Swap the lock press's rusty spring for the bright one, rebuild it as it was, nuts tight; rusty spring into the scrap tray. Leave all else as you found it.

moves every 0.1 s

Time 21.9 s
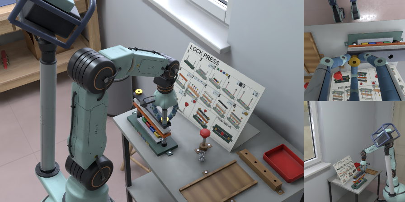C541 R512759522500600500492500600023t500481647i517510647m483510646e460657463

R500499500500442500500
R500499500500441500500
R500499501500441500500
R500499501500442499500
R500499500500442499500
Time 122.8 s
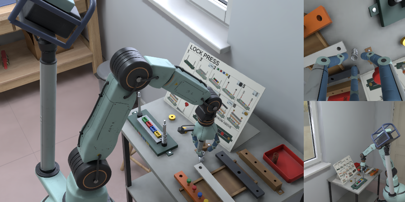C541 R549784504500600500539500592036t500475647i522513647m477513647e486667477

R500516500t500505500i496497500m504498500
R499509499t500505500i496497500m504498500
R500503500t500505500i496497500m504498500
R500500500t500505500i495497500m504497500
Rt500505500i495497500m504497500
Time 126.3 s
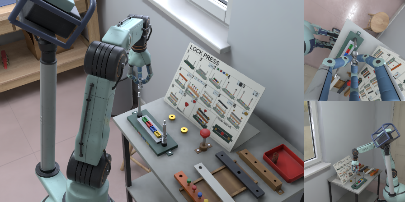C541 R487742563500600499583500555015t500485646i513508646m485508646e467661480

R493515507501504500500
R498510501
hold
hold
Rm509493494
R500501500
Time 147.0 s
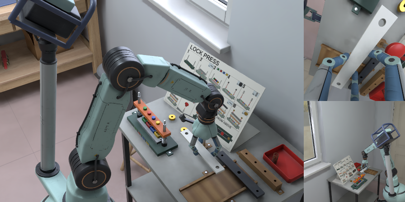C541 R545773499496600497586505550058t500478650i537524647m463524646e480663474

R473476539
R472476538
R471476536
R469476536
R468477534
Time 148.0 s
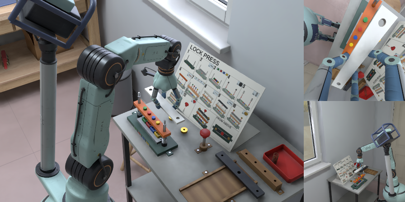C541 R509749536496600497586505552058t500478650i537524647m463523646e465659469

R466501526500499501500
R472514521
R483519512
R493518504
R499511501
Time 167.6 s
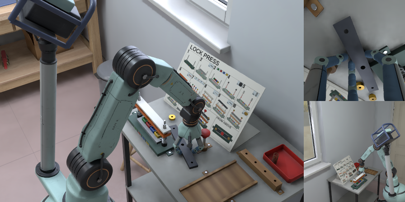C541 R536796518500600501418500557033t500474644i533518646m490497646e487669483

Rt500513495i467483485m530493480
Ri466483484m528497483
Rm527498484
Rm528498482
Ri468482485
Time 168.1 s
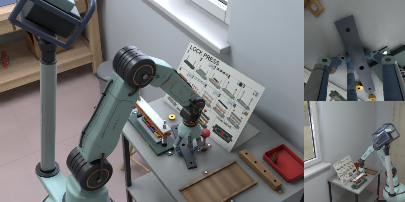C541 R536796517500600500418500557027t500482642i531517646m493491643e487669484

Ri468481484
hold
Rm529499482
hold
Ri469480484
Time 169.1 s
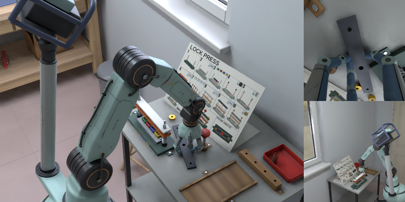C541 R536796517500600500417500555027t500482642i530518646m494490643e487669483

R505500486500494500500
R505500484500497499500i471477485
R504500484500500499500m530502481
R502500484500502500500
R499501484500506500500
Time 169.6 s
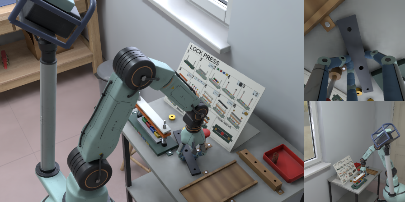C541 R539796509500600500415500552027t500482642i531517646m494491643e487668480

R497501484500510500500i470477484
R495500487500512500500
R494501490500513500500m530503481
R493501492500513500500
R493500492500514500500
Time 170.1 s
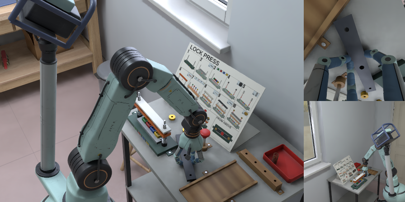C541 R536796502500600501428499569028t500482642i532515646m494491643e485667478

R492501493500514500500
R492501493500513500500
R491501492499513500500i468480484
R492501491499513499500
R493501490500511499500i468481484
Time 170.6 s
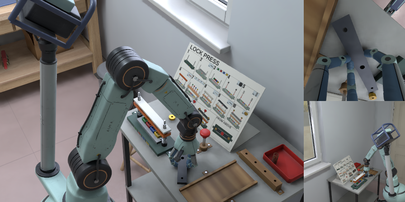C541 R532796498500600500448500585028t500482642i533514646m494491643e482665476

R494501490500509500500
hold
R499501498
Rm530504481
hold
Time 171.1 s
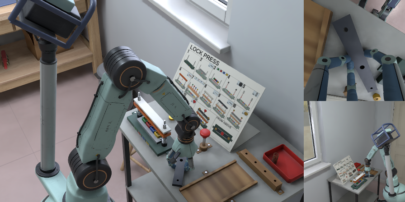C541 R530796495500600500455500589028t500482642i533515646m494491643e481664475

Rt500507497i475485490m524500486
R501500500t500502499i491494498m508500497
Rt500499500i501500500m499501500
R502500500t500497500i502501500m497502500
Rt500496500i504502500m496503500
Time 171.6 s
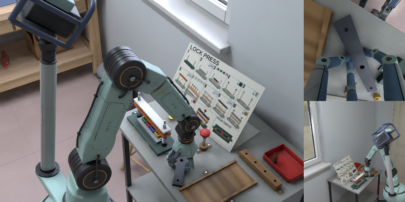C541 R531796495500600500455500589031t500479642i535516646m492491644e481664475

R501500500t500481503i513510500m474519501
Rt500481503i516513499m464533500
R501499500t500484503i516514499m473527501
R501497500i509509499m488515501
R500489500t500497501i497499500
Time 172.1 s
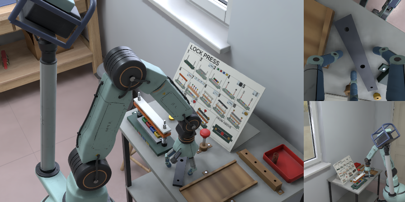C541 R531795495500600500454500589081t500459646i552530646m461521645e481664475

R499483500500504500500t500498501i491494501
R500486500500521500500i488492501m501500501
R500492500500540501500t500499500i490494500
R500495501501549502500i493496500
R500495502500552501500
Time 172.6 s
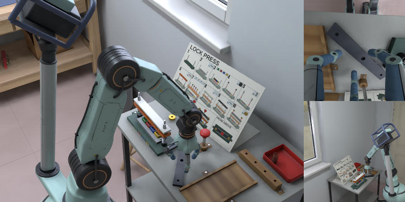C541 R531790495499600500493500600073t500457647i540523646m462521647e476662473

R499496503499553501500
R498499505500551502500
R499502505500552502500
R499503504499551502500
R499503504498552501500
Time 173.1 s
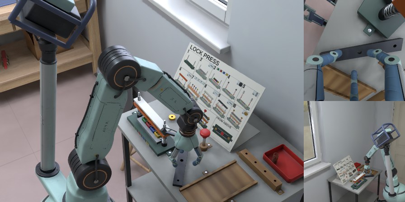C541 R530789498496600501584503554071t500457647i538522646m462521647e477663474

R499504504498550501500
R499504504499546501500
R499503503499539501500
R499501502499523501500
hold
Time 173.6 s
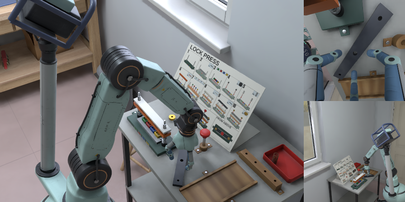C541 R530791499495600500598505482071t500457647i538522646m462521647e479663475

hold
hold
R502505502501500500500
R503511505
R502512504
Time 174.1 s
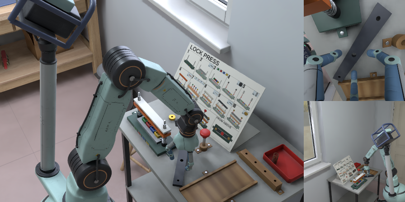C541 R530792500495600501598505481071t500457647i538522646m462521647e481664476

R500510502
R498506501
R497503501
R498501500
Rm501500500
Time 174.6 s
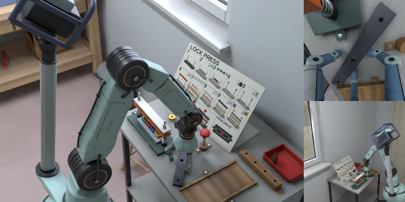C541 R530796501495600501598505482071t500457647i538522646m462522647e483665477

hold
R500501500
Rt500510500m499501500
Rt500507504
Rt500511502m500501500
Rt500513500m500500501
Rt500517497
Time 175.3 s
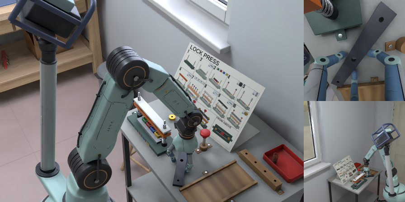C541 R530796501495600501598505481062t500469649i537522646m462522646e483665477

Rt500516497i500499500
Rt500515497
Rt500514498i500496501m500499500
Rt500514497i500493500m500497499
Rt500516497i499490500m500494499
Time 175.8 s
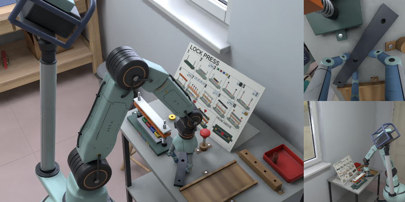C541 R529796501495600501598505481059t500478649i538525647m463525647e483665477

Rt500516495i499486499m500490498
Ri497485498m500487498
hold
R500501500
R499496500
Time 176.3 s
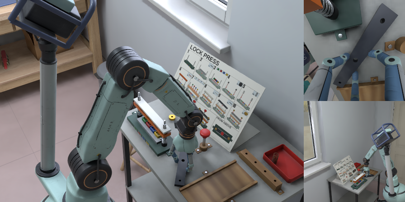C541 R530795501495600501598505482058t500478650i538524647m463525646e483665477

R499491500
R500486500
R502483498500499500500
R505482491500494500500
R510483482500488499500
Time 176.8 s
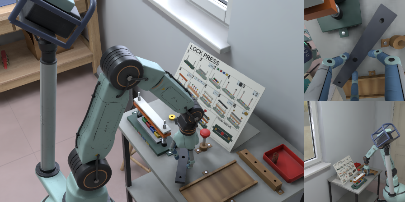C541 R530789500495600501598505483058t500477651i538523647m462523646e478663474

R517489471500483500500
R523495462500479500500
R526498458499477500500
R524499458499477500500
R525500458499477499500
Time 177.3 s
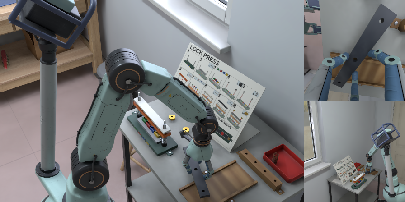C541 R542786480495600500597505524058t500477651i538523647m462523646e482664471

R524502460499478499500
R520507467499481500500
R514512477499485500500
R507514488499492500500
R502513496
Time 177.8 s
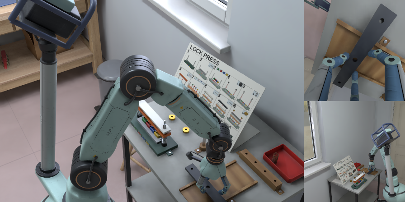C541 R551790465495600498586505551058t500477651i538523647m462523646e491667468

R500508500500500500500
hold
hold
R500501500t500513496i500499500m500498501
Rt500504499m500499500
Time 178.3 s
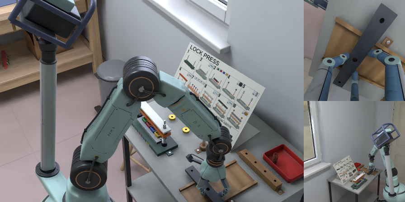C541 R551792465495600498585506552058t500477651i538523647m462524646e492668468

R501500500t500499500i501500500m499500500
Rt500495500i503499500m497500500
Rt500494500i505500500m495501500
Rt500475496i516506500m484507500
Rt500475495i518508499m484507500
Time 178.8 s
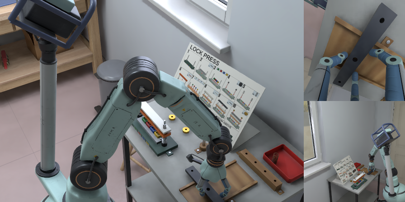C541 R551792465495600498586506552073t500468650i543526647m457527646e492668468

Rt500484496i510505499m491503500
Rt500497499i500500499m501498500
Rt500502500i493496500m506496500
Ri491495500m508495500
Ri491495501m508495500
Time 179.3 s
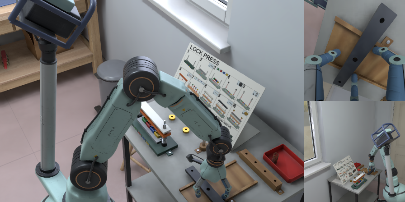C541 R551792465495600498586505551090t500453647i549528646m452528647e492668468

Ri491495500m508495500
hold
hold
Rm502498500
hold
R501500501m501499500
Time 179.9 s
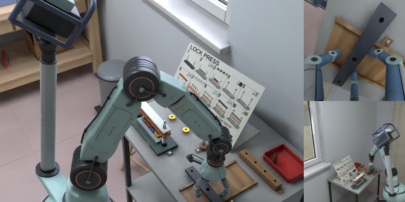C541 R551792465495600498586505552077t500453647i540524646m460523647e492668468

R501500502
R501502503501499497500
R500503503503499495500
R499503501
R500503500
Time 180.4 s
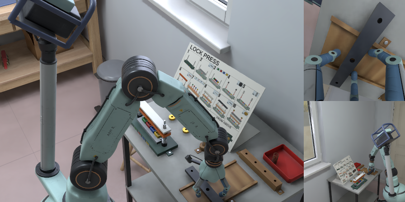C541 R552793466500600500585500552077t500453647i540523646m460523647e491668468

hold
hold
R499500500
hold
Rt500510500i498498500m503499500
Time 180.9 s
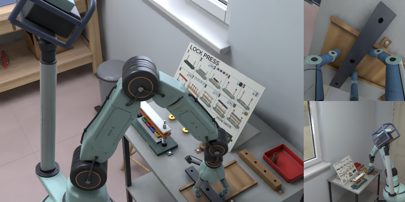C541 R552794466499600500585500552077t500453647i540523646m460523647e492668468

Rt500509503
Rt500512502m502499500
Rt500513501
Rt500516499
Rt500516498
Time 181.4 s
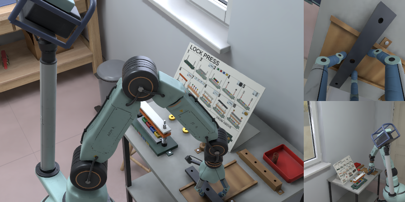C541 R552794466499600500585500552062t500471649i538522646m462522647e492668468

R500500500500500499500t500516497
Rt500516497i499498501
Rt500516496i498495501m501496500
Rt500517495i497491500m501492499
Ri496487499m501487499
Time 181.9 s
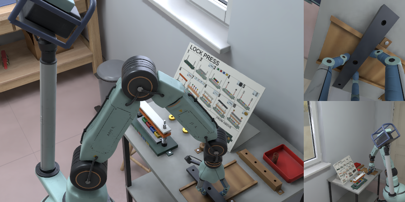C541 R552794466500600500585500552060t500479649i538526647m462526647e491668468

Ri495484498m503485498
Rt500516494i493483497m505484498
R500500500
R501497500498500503500
R501492502497500505500
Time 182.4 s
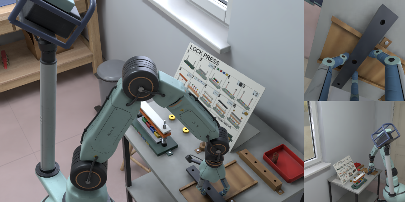C541 R552793466498600499585502552058t500477650i537524647m462523647e492668468

R500483512498500503500
R498476524
R496474536
R494476544
R492477547
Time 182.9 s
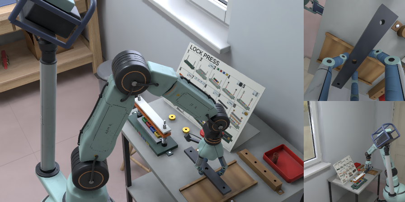C541 R550781483496600497585505552058t500477651i537523647m462523647e485665471

R489477547
R486478545
R484478545
R481478544
R478477543
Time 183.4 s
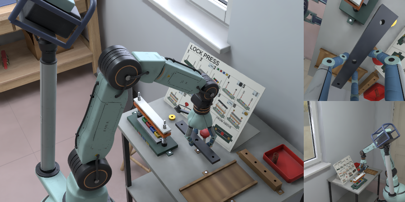C541 R542770505496600497585505552058t500477651i537523647m462523647e477663474

R474477540
R472477538
R469478536
R467478534
R464477532
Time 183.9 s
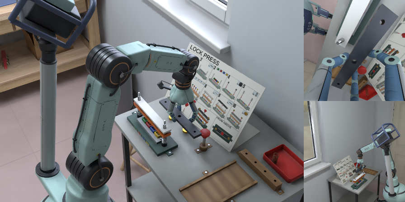C541 R524757527496600497585505552058t500477651i537523647m463523647e470660473

R462478530
R460481528
R459484527
R460495523
R464506518
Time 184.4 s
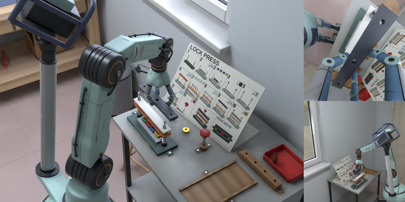C541 R503750541497600497585505552058t500477651i537523647m463523647e465659471

R478513510
R490515504
R498509501
R500503500
hold
hold
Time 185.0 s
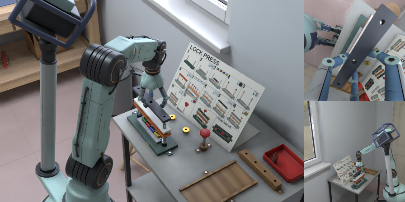C541 R499755543496600497585505552058t500477651i537523647m463523647e466659472

R500501500500499501500
R501502500
R501503501500500501500
R500503500
R500504500
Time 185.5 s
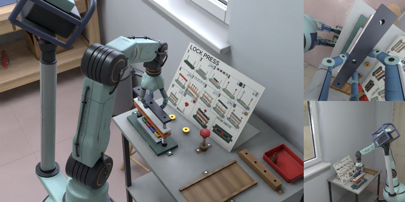C541 R499757543494600497585506553058t500477651i537523647m463523647e467660473

R500505500
hold
hold
hold
R500504500
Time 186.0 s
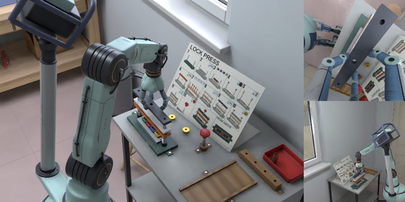C541 R499758543494600497585506553058t500477651i537523647m463523647e467660474

R500509500
R500510500
R500508500
R500504500
hold
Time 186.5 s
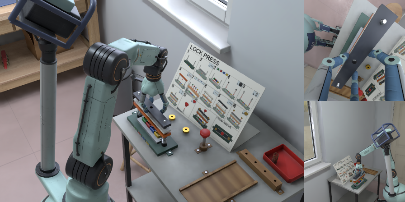C541 R499763543494600497585506553058t500477651i537523647m463523647e468660476

hold
Rt500510497i500499500m500499500
Rt500500499i500500501m501500500
Rt500498500i502501500m498501500
R501499501t500495500i504500500m496501500
R502499501t500487498i510503500m490504500
R502498501t500471495i515507500m485507500
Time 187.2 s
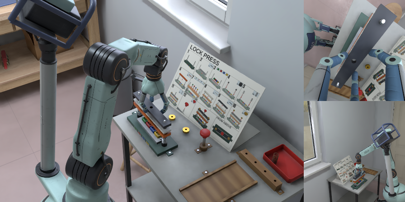C541 R499762544494600497585506553065t500473651i540525647m460525647e468660476

R502491501502500497500t500479496i510505500m491504500
R501483501503497494500t500490497i502501499m498500499
R503475503502482496500t500502499i495497499m505497499
R507473507501466499500i493495500m507495500
R515488513500459500500i492495500m508495500
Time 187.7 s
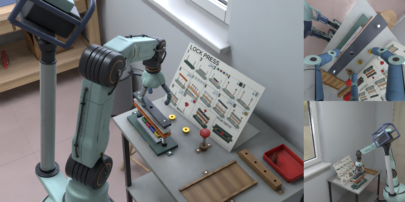C541 R501752546500600500568500573087t500453646i547527647m454527646e466659472

R521507519500456500500i493496500
R523521522500452500500
R523529523500448499500
R522533521500447499500t500501500
R520534518500448500500
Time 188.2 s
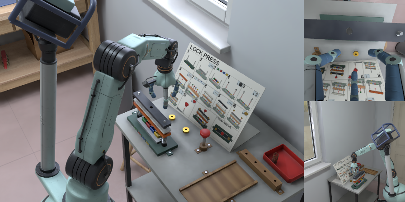C541 R513763557500600500483500599077t500453646i540523647m460523646e475665487

R518536516500447500500
R516538514501447499500
R512540512501448499500
R509539509501450499500
R505532505500460499500
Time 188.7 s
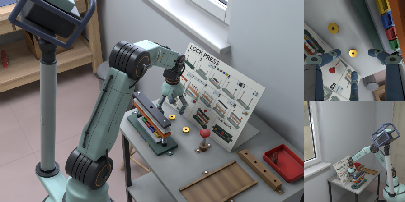C541 R521784564500600500409500541077t500454646i540523647m460523646e484675500

R502522501500473500500
R500511500500486500500
hold
hold
hold
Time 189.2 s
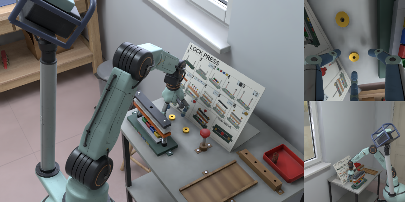C541 R521790564500600499401500517077t500454646i540523647m460523646e485677503

R500505500t500505500i496497500m504498500
R500510500
R500513500i496497500m504498500
R500512500t500505500i496498500m504498500
R500507500i496498500m504498500
